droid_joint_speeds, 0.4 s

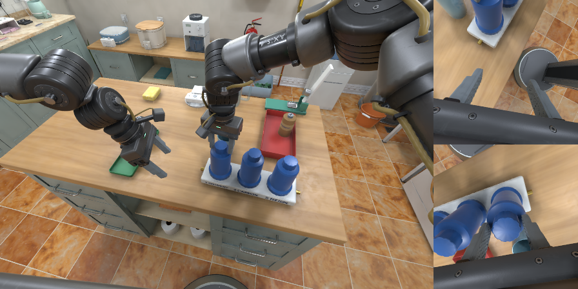R joints 115 -10 -126 84 -52 29 23, 519 26 176, -1 -1 -100, 29 96 -1, 52. L joints 105 48 -104 130 -56 6 91, 428 183 202, 5 -42 -91, -99 -13 0, 74. Torso joints 842. Base. Head 5 49. Camera 128 7 635, 65 6 -75, 9 -100 0

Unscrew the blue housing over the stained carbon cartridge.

[-0.02, 0.01, 0.04, 0.00, -0.05, -0.04, -2.14, 0.52, 0.00, 0.00, 0.00, 0.00, 0.00, 0.00, 0.00, 0.33, 0.000, 0.000, 0.000, 0.000, 0.00, 0.00]
